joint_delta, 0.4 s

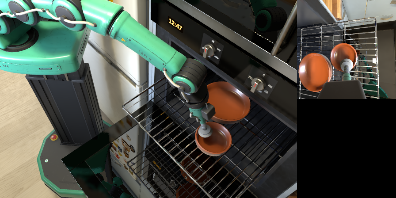R joints -67 62 3 48 10 51 15, 286 642 69, -2 30 -95, 74 -64 -22, 40. Torso joints 895. Camera 720 491 800, -60 -4 -80, -8 100 0

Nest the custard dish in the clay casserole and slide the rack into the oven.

R499518497485499500501500
